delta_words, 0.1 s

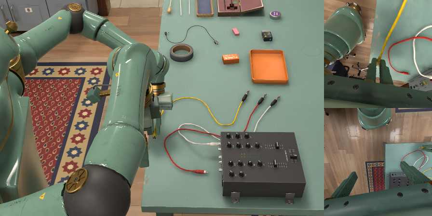R -79 688 640, 0 100 0, -13 0 99, 110. L -68 957 935, -4 88 -47, 100 0 -8, 9. Base. Camera 1016, -3 68 73, 100 5 0

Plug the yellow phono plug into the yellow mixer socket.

R right 0 L up 1 tipaway 0 close 9 B500500500
